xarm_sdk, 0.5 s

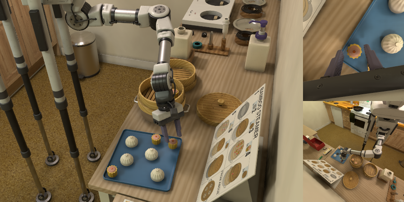R 620 -491 63, 17 -31 -93, -87 -50 1, 46. Base. Camera 537 -1369 972, 0 77 -64, 100 -3 -3
arm.set_servo_cartesian([619.9, -491.1, 63.0, 179.6, -20.8, -60.1])
arm.set_gripper_position(358)
base.move(0.0, 0.0, 0.0)

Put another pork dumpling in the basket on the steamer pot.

arm.set_servo_cartesian([621.1, -491.3, 28.5, 179.7, -20.9, -60.3])
base.move(-0.1, -0.1, 0.0)
